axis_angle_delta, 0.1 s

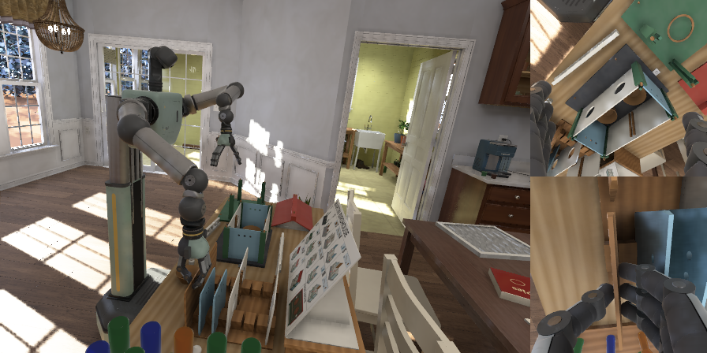R 499 -668 146, 6 -2 -100, 100 1 6, 2, tips 0 -12 146, 23 8 147, 0 8 147, -23 7 147. L 425 19 359, 11 -13 -99, 75 66 -1, 126, tips 0 76 145, 23 -74 147, 0 -74 147, -23 -74 147. Base. Camera 752 -1429 709, -8 96 -27, 99 11 9

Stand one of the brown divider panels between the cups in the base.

right position: 0.0 0.0 0.0; gripper: 0.0; thumb: 0.0 2.8 -1.7; index: 0.0 -1.5 -0.7; middle: 0.0 -1.3 -0.7; ring: 0.0 -1.3 -0.7
left position: 0.0 0.0 0.0; thumb: 0.0 0.0 0.0; index: 0.0 0.1 0.0; middle: 0.0 0.0 0.0; ring: 0.0 0.1 0.0
base: 0.0 0.0 0.0
